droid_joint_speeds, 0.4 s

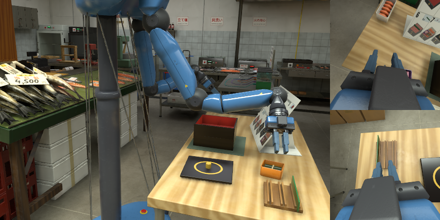R joints 26 24 79 -43 -96 77, 478 -572 962, -24 -64 -73, -94 35 0, 20. L joints 15 3 111 22 -74 -29, 582 269 987, 70 -19 -69, -26 -97 0, 42. Torso joints 741. Base. Camera -138 -1408 1345, 21 94 -25, 98 -21 2

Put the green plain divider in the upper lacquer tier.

[-0.02, -0.02, 0.06, -0.02, -0.03, 0.00, 0.78, 0.04, 0.00, -0.01, 0.04, 0.00, -0.03, 0.56, 0.000, 0.030, -0.139, -0.008]
